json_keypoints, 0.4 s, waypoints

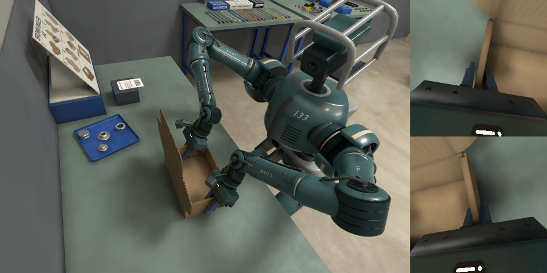R 456 -107 22, 46 -2 -89, -5 -100 0, 9. L 467 131 28, 52 7 -85, -5 -99 -12, 19. Base. Camera 673 428 717, -35 -61 -71, -90 42 9
{"right": {"points": [400.5, -104.2, 128.7, 456.9, -92.2, 22.5, 455.5, -121.0, 22.4]}, "left": {"points": [404.7, 122.4, 130.4, 465.9, 112.1, 25.8, 467.7, 150.7, 30.3]}, "base": [0.0, 0.0, 0.000]}

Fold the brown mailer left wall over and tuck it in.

{"right": {"points": [400.0, -106.8, 119.3, 456.8, -98.5, 13.4, 456.0, -118.5, 13.3]}, "left": {"points": [405.6, 121.9, 111.9, 466.5, 112.6, 7.1, 468.3, 151.0, 12.0]}, "base": [0.0, -0.1, 0.000]}
